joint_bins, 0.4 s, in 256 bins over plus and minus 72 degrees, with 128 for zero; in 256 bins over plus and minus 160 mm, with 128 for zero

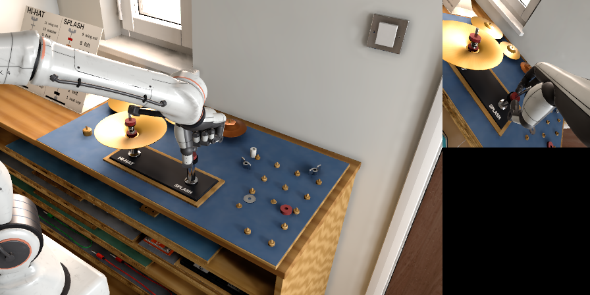R joints 29 -9 125 29 53 -92, 507 -107 106, 3 1 -100, 92 38 3, 10, tips 24 44 154, 25 86 156, 9 63 91, -14 60 82, -31 58 74. Torso joints 365. Base. Camera -180 -644 752, 68 45 -58, 56 -83 2

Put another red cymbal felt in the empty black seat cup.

128 128 128 128 129 128 18 128 125 129 128 131 129 128 128 128 128 128 128 128 128 128 128 128 128 128
